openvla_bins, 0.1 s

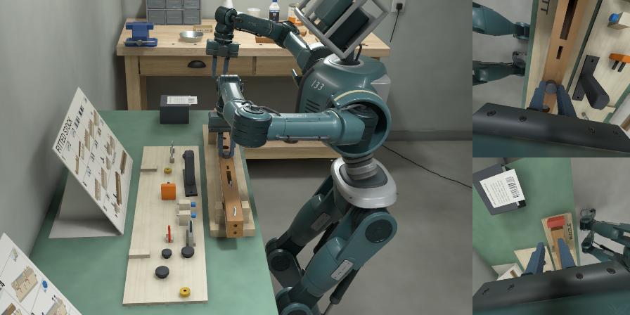R -61 -293 1952, -13 91 39, 99 8 13, 26. L -30 -18 1646, -4 88 47, -100 1 -9, 23. Base. Camera 1733, 3 -88 -47

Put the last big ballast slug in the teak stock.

128 128 128 128 128 128 61 128 131 129 128 128 128 0 128 128 128
